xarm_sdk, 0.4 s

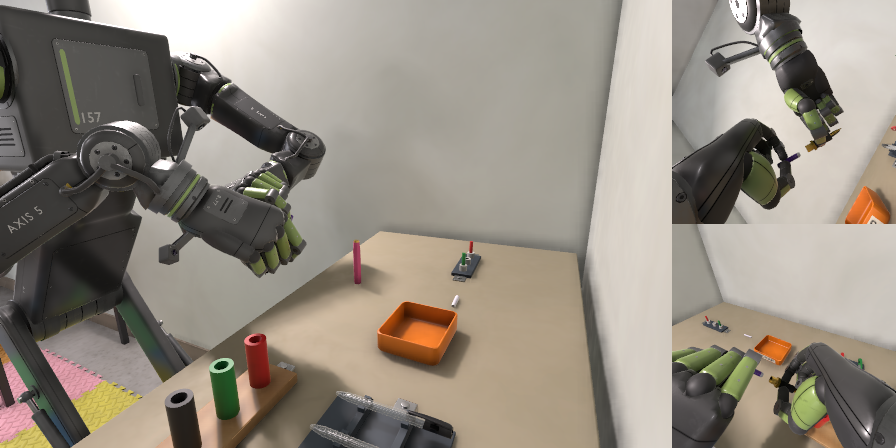R 479 -56 904, -9 55 -83, 99 14 -1, 0, tips 17 35 106, 19 55 107, 6 45 63, -10 43 56, -22 41 51. L 473 -3 944, 92 21 -34, -40 40 -83, 0, tips 19 -37 107, 20 -53 108, 7 -45 63, -10 -43 56, -22 -42 51. Base. Camera 786 -435 1087, -47 84 -27, 88 48 -4
right.set_servo_cartesian([479.4, -55.6, 904.4, -179.4, -34.0, 97.7])
right.set_gripper_position(0)
right.move_thumb(17.1, 35.3, 106.2)
right.move_index(18.8, 55.0, 107.2)
right.move_middle(6.5, 45.2, 63.1)
right.move_ring(-9.8, 42.9, 56.1)
right.move_little(-21.8, 41.3, 51.2)
left.set_servo_cartesian([472.9, -3.1, 944.4, -112.6, 26.5, -87.9])
left.set_gripper_position(0)
left.move_thumb(18.7, -37.0, 106.5)
left.move_index(19.6, -52.8, 108.1)
left.move_middle(6.8, -45.1, 63.1)
left.move_ring(-9.8, -43.2, 56.1)
left.move_little(-22.0, -42.2, 51.0)
base.move(0.0, 0.0, 0.0)

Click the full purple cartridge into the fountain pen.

right.set_servo_cartesian([479.5, -55.7, 904.4, -179.4, -33.9, 97.7])
right.move_thumb(18.8, 51.1, 97.6)
right.move_index(23.0, 38.9, 95.9)
right.move_middle(6.5, 44.5, 62.8)
right.move_ring(-9.9, 43.1, 55.8)
right.move_little(-21.2, 40.6, 51.1)
left.set_servo_cartesian([472.1, -10.2, 941.4, -113.1, 27.6, -88.1])
left.set_gripper_position(2)
left.move_thumb(20.5, -49.9, 99.4)
left.move_index(21.3, -40.7, 100.0)
left.move_middle(6.8, -44.6, 63.9)
left.move_ring(-9.9, -43.3, 55.7)
left.move_little(-21.5, -42.0, 51.7)
base.move(0.0, 0.1, 0.0)
